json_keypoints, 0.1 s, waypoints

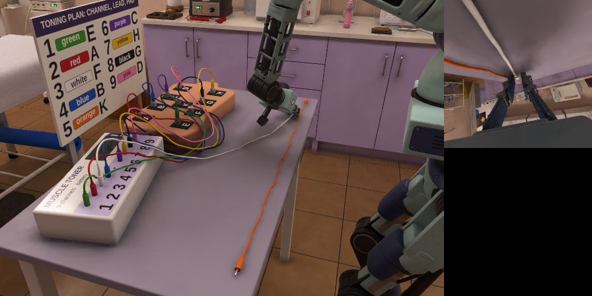R 443 -206 22, -9 -82 -57, 99 -11 0, 19. Base. Camera 133 965 549, 38 -78 -49, -90 -44 -1
{"arm": {"points": [454.2, -107.8, 90.0, 424.1, -203.6, 21.6, 462.4, -208.1, 21.8]}, "base": [0.0, 0.0, 0.000]}

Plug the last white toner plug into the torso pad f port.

{"arm": {"points": [454.5, -107.9, 86.6, 424.5, -203.5, 17.8, 463.0, -207.9, 18.0]}, "base": [0.0, -0.1, 0.000]}
